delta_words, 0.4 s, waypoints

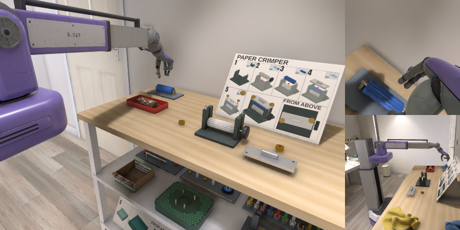R -50 298 1230, 0 100 -1, 59 1 81, 51, tips 15 15 122, 23 80 123, 7 80 123, -8 31 78, -18 32 70. Base. Camera 421, 0 41 91, 100 -1 0

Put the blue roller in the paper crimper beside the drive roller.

R right 6 down 27 away 14 tipaway 0 open 1t500501500i500500500m500499500r500500499l500500500 B500500500
